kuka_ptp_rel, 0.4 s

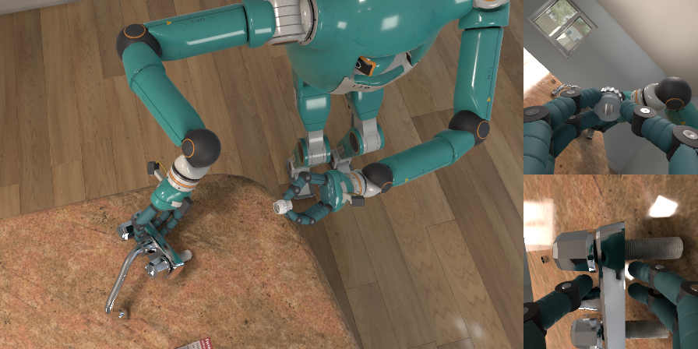R joints -11 92 43 113 -127 90 82, 432 -625 979, 33 -61 -72, -34 64 -69, 33, tips 0 -26 145, 12 24 147, -12 24 147. L joints 80 6 -56 79 30 9 154, 460 -335 1033, 16 -93 34, -74 11 66, 16, tips 0 16 144, 12 -16 146, -12 -17 146. Torso joints 401. Camera 752 -471 1895, -39 10 -92, 24 97 1

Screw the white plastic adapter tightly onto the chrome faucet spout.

R: PTP_REL {A1 0.00, A2 -0.01, A3 0.00, A4 0.06, A5 -0.01, A6 0.03, A7 0.04}
R: GRIP(20.6)
R: SET_thumb({thumb_x 0.0, thumb_y 5.1, thumb_z 0.0})
R: SET_index({index_x 0.0, index_y -6.9, index_z 0.0})
R: SET_middle({middle_x 0.0, middle_y -6.3, middle_z 0.0})
L: GRIP(0.9)
